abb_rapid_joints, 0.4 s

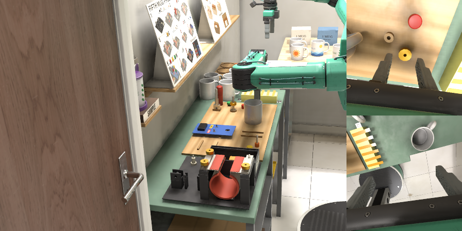R joints 136 64 -119 105 111 -98 37, 517 -399 306, 0 0 -100, 0 -100 0, 110. L joints 86 6 -94 93 86 -86 92, 510 -98 58, 0 1 -100, 8 -100 -1, 43. Torso joints 566. Base. Camera 69 1851 849, 38 -84 -39, -92 -38 -7
T_ROB_R: MoveAbsJ [136.0,64.0,-118.9,104.6,111.4,-98.1,37.1], vmax, fine, tool0;
T_ROB_R: g_MoveTo 110.0;
T_ROB_L: MoveAbsJ [86.3,5.9,-94.3,92.9,85.9,-85.7,91.9], vmax, fine, tool0;
T_ROB_L: g_MoveTo 42.8;
Set_torso [566.4];
Set_base [0.0,0.0,0.0];

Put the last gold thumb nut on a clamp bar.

T_ROB_L: MoveAbsJ [85.5,5.4,-94.6,91.8,85.3,-85.0,91.9], vmax, fine, tool0;
Set_base [0.0,0.1,0.0];
